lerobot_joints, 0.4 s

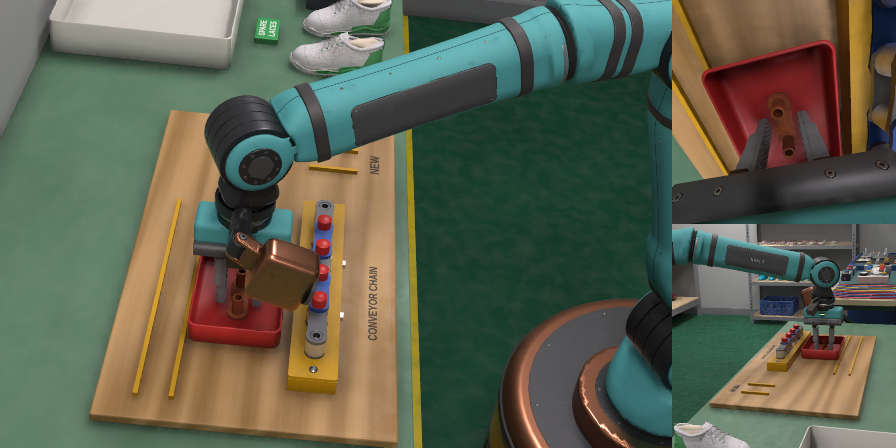R joints 1 14 89 0 76 -68, 797 -15 32, 0 0 -100, -92 39 0, 33. Camera 1132 929 972, -33 -70 -63, -93 35 10
{"j1.pos": 1.2, "j2.pos": 14.2, "j3.pos": 89.5, "j4.pos": 0.1, "j5.pos": 76.1, "j6.pos": -68.4, "grip.pos": 30}

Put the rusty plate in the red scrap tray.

{"j1.pos": 1.2, "j2.pos": 14.0, "j3.pos": 87.8, "j4.pos": 0.1, "j5.pos": 78.0, "j6.pos": -68.4, "grip.pos": 31}
